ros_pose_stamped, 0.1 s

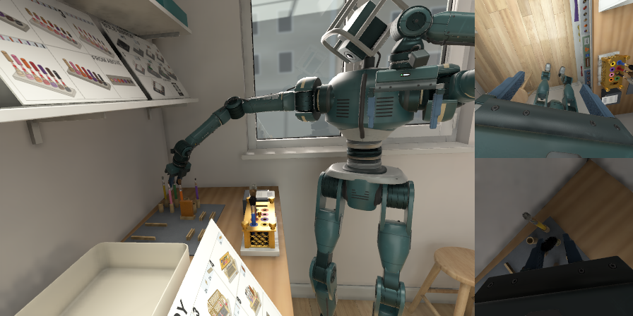R 329 -774 130, -6 -50 -87, -99 13 0, 36. L 402 112 432, 0 0 -100, 0 -100 0, 110. Base. Camera 1093 108 517, -81 -54 -24, -54 84 -6
right_pose: {position: {x: 0.3289, y: -0.7740, z: 0.1297}, orientation: {x: 0.637, y: -0.726, z: 0.171, w: 0.194}}
right_gripper: {position: 0.0355}
left_pose: {position: {x: 0.4017, y: 0.1117, z: 0.4320}, orientation: {x: 1.000, y: 0.001, z: 0.000, w: 0.000}}
left_gripper: {position: 0.1100}
base: {forward: 0.0000, left: 0.0000, turn_left: 0.000}

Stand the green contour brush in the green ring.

right_pose: {position: {x: 0.3284, y: -0.7731, z: 0.1217}, orientation: {x: 0.638, y: -0.726, z: 0.171, w: 0.194}}
left_pose: {position: {x: 0.4016, y: 0.1118, z: 0.4320}, orientation: {x: 1.000, y: 0.001, z: 0.000, w: 0.000}}
base: {forward: 0.0001, left: -0.0002, turn_left: 0.000}
